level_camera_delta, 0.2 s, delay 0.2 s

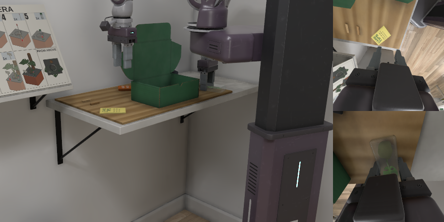R 189 412 1730, 0 100 0, 56 0 83, 52. L -143 250 1355, 0 100 0, 74 0 -67, 40. Base. Camera 434, 1 29 96, 100 -3 0

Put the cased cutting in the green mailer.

R483452478500486500497 L500500500 B500500500
